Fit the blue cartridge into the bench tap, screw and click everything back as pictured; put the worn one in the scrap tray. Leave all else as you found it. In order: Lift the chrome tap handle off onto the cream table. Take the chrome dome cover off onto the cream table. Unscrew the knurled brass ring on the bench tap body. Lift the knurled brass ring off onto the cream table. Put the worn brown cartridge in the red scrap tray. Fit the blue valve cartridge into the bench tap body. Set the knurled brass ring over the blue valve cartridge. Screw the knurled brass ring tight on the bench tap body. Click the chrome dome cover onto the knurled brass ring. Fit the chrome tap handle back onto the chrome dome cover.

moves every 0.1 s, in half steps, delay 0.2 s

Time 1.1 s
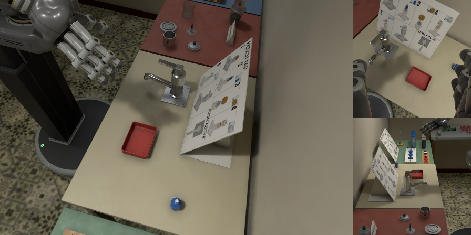C557 R461604366574567506519488402152t500408676i530590678m500590678r470590678e376504438

hold
Ri500503499r500503499
Ri500513494r500513494
Ri500520490r500520490
Ri500528483r500528483
Ri500521485r500521485
Ri500511491r500511491
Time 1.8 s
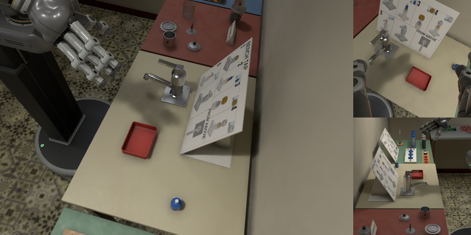C557 R461604366574567506519488402152t500407676i530611668m500590678r470611668e376504438

Ri500505496r500505496
hold
Rt500501500i500507494m500499500r500507494
R505504506496492501500t500509500m500491500
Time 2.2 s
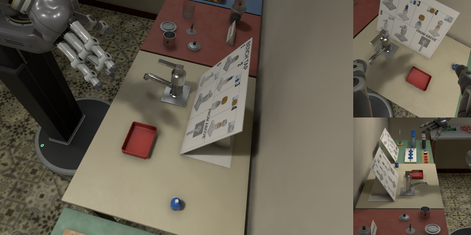C557 R461604366574567506519488402152t500407676i530621661m500590678r470621661e376504438

R515508513487480502500t500512500m500488500
R524514519478470504500t500511499m500489499
R530518525474464505500t500509499m500490499
R532518528472460504500t500507500m500489500
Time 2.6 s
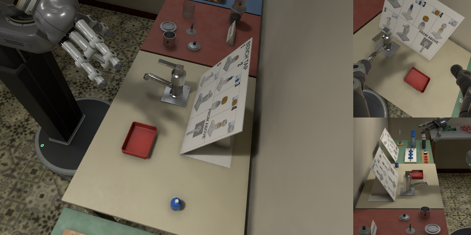C557 R464606369572569510532479408136t500419676i530625657m500578678r470625657e377504436

R532516528472458504500t500507500m500488500
R532518528472458504500t500507500m500488500
R532518528472460504500t500507500m500488500
R532516528472460504500t500508500m500488500
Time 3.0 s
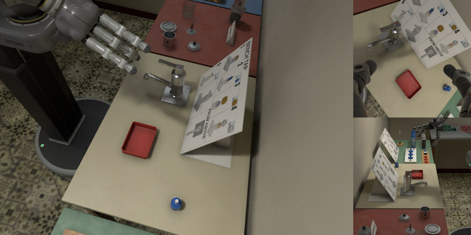C557 R471610375565574516560463429114t500427676i530625657m500564678r470625657e380504432

R532518528472458504500t500508499m500488500
R533518528471458506500t500509500m500488500
R533518528471460506500t500509500m500489500
R531518530472460504500t500510500m500495500
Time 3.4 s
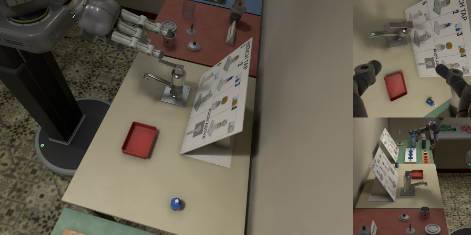C557 R478614382556581518580453462091t500436676i530625657m500549678r470625657e383504429

R531516530472458504500t500510500m500496500
R532516528472458504500t500510500
R533518530472460504500t500510500
R533518530470460504500t500502499i500499500m500494499r500499500
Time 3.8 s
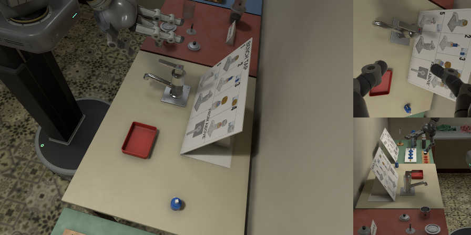C557 R486619389546587516588452505072t500448676i530625657m500543678r470625657e387504427

R531518530470460504500t500510499i500497503m500482497r500497503
R533518530472458504500t500501500i500500499m500499500r500500499
R533518530472458504500t500510499i500498502m500494499r500498502
R531518530472460504500t500501500i500501499m500510501r500501499
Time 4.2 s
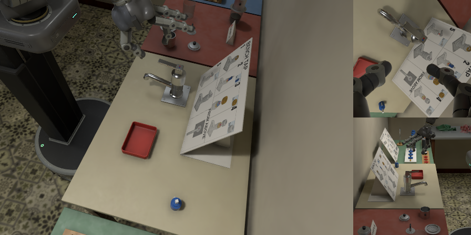C557 R493623396539592510581461543057t500454676i530623659m500534677r470623659e392504425

R530518532472460504500i500505496m500508501r500505496
R532518532470458504500i500504496r500504496
R532518532470458504500
R531518530472460504500
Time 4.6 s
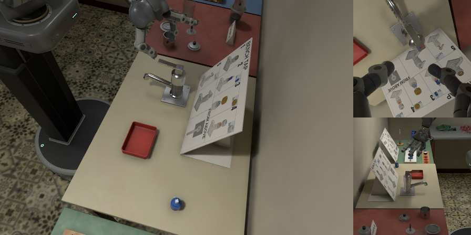C557 R499627402534594502566474571062t500456675i530624657m500541678r470624658e398505423

R531518530472460504500
R527516529474464503500
R522514523479470502500
R515508515485480502500
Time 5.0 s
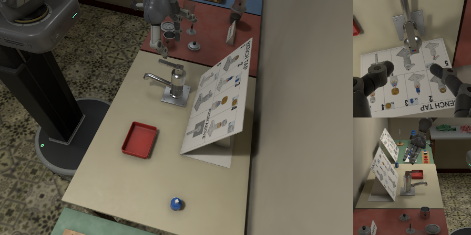C557 R506631408532594492541494591064t500455675i530625657m500542678r470625657e405507423

hold
hold
hold
R501502498t500501500m500499500
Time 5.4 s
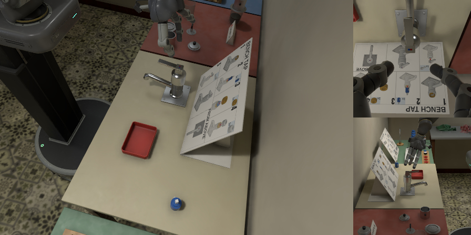C557 R508632410532594488533500594064t500455675i530625657m500542678r470625657e407507423

R510516493503498505500t500509500m500495500
R520532487507494512500t500510500
R530554482510490522500t500505500m500495500
R530570482513488527500t500504500m500495500
